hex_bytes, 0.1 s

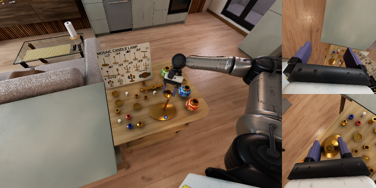R 156 504 333, -27 70 -66, -93 0 37, 49. L -405 304 -81, 0 100 0, -35 0 94, 94. Base. Camera 749, 0 84 54, 100 0 0

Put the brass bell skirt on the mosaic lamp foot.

7BB7D07B87D6815835947800800800800800800000800800800
